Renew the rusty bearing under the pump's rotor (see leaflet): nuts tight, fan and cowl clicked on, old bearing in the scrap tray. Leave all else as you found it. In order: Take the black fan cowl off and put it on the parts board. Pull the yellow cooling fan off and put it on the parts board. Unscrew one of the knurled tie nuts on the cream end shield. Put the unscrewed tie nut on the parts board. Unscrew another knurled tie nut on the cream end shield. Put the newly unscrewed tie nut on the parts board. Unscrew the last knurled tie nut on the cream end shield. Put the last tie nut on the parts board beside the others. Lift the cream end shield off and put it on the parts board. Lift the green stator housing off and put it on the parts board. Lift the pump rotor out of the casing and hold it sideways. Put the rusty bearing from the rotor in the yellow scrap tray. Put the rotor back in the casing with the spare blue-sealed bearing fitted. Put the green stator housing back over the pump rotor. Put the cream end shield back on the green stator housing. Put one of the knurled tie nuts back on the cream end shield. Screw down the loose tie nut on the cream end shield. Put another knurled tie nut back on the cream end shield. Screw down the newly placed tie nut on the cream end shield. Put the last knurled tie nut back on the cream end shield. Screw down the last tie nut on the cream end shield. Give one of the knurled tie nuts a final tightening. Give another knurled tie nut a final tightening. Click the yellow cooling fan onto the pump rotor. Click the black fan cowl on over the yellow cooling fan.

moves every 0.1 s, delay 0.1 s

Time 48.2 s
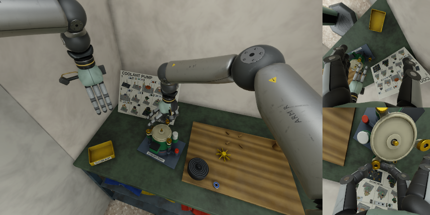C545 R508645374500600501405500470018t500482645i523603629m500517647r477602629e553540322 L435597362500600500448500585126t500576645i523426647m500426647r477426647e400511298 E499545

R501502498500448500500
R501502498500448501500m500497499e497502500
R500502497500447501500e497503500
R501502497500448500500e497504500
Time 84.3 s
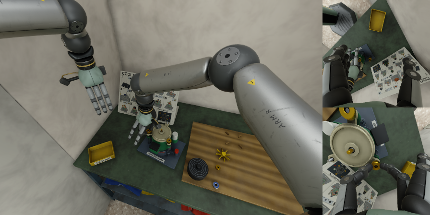C545 R483646359500600500435500424016t500483644i523594636m500516646r477595635e538539320 L435597363500600500448500585126t500576645i523426647m500426647r477426647e400511298 E499545

R499502498500443501500e498503500
R499502497500443501500i500497502e497504500
R499502497500443500500e497504500
R499502497500443500500e497504500
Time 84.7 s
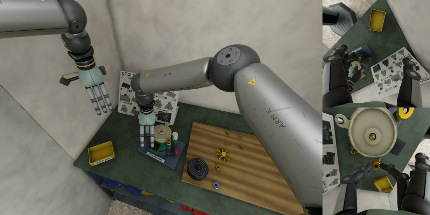C545 R483646359500600501512501401016t500483644i523591638m500516646r477590638e538539320 L435597362500600500448500585126t500576645i523426647m500426647r477426647e400511298 E499545

R499502496500443501500e497504500
R499502496500443501500e498504500
R500502496500443500500e498504500
R500502496500443500500e494502499
